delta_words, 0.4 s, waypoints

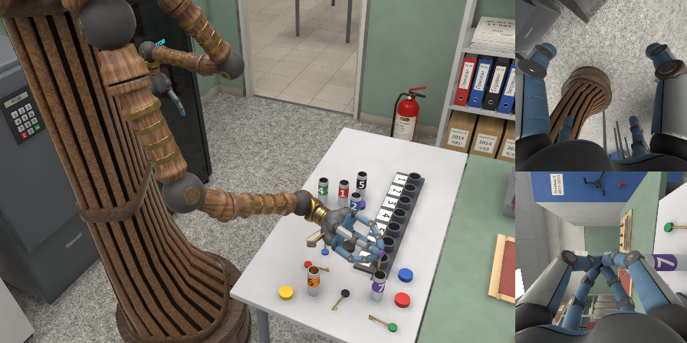R 270 943 834, 67 1 -74, 52 71 48, 7, tips 0 -14 175, 16 -1 176, 0 13 176, -15 0 176. L -506 990 1784, 0 100 0, 37 0 93, 195, tips 0 110 179, 110 0 179, 0 -110 179, -110 0 179. Base. Camera 1937, -4 61 79, 100 6 0

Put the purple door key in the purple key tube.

R right 5 down 1 near 2 tipaway 0 close 7t500518487i469501477m500471478r531500476 L right 0 B500500500
